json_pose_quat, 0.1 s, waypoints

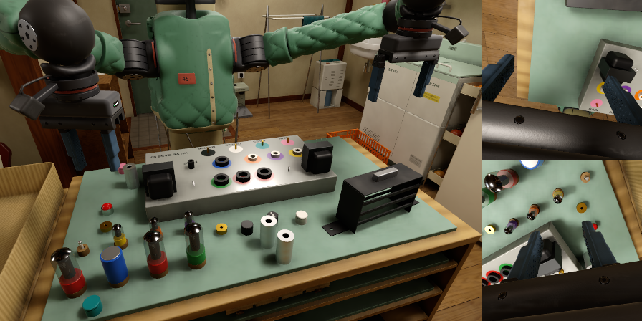R 821 -258 205, -1 0 -100, -29 -96 0, 49. L 767 370 260, 0 0 -100, 0 -100 0, 110. Base. Camera 1303 -129 470, -83 22 -51, 25 97 0
{"right": {"position": [0.821, -0.258, 0.205], "rotation": [0.001, 0.989, -0.145, -0.003], "gripper": 0.049}, "left": {"position": [0.767, 0.370, 0.260], "rotation": [0.000, 1.000, 0.000, 0.000], "gripper": 0.110}, "base": [0.000, 0.000, 0.000]}

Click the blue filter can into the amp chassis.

{"right": {"position": [0.844, -0.260, 0.188], "rotation": [0.001, 0.992, -0.130, 0.000]}, "left": {"position": [0.768, 0.370, 0.260]}}
